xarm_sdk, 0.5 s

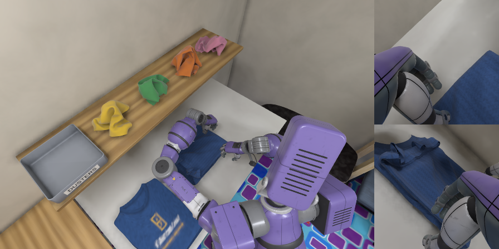R 404 16 865, 0 0 -100, 66 75 0, 36, tips 16 21 124, 21 72 125, 4 73 125, -13 73 122. L 592 62 860, -2 2 -100, -37 93 2, 36, tips 15 -21 124, 21 -72 125, 4 -73 125, -12 -73 121. Base. Camera 39 341 1826, 54 -14 -83, -25 -97 0
right.set_servo_cartesian([404.2, 15.8, 864.7, -179.9, -0.3, 138.8])
right.set_gripper_position(321)
right.move_thumb(15.6, 21.2, 124.0)
right.move_index(20.8, 72.2, 125.0)
right.move_middle(3.8, 72.7, 125.2)
right.move_ring(-12.5, 73.1, 121.6)
left.set_servo_cartesian([592.4, 62.2, 859.9, 178.6, -0.6, -158.5])
left.set_gripper_position(323)
left.move_thumb(15.1, -21.1, 124.2)
left.move_index(20.7, -72.5, 125.2)
left.move_middle(4.1, -72.7, 124.8)
left.move_ring(-11.9, -72.7, 121.4)
base.move(0.0, 0.0, 0.0)

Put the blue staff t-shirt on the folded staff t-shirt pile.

right.set_servo_cartesian([428.5, 7.5, 864.8, -179.7, -0.3, 117.6])
right.set_gripper_position(320)
right.move_thumb(15.5, 20.5, 124.0)
right.move_index(20.7, 73.0, 125.2)
right.move_middle(3.8, 72.6, 125.3)
right.move_ring(-12.5, 72.6, 121.5)
left.set_servo_cartesian([620.5, 74.0, 858.0, 177.8, -0.1, -154.4])
left.move_thumb(15.0, -20.8, 124.2)
left.move_index(20.8, -72.4, 125.2)
left.move_middle(4.3, -73.0, 124.7)
left.move_ring(-12.1, -73.3, 121.2)
base.move(0.0, 0.1, 0.0)
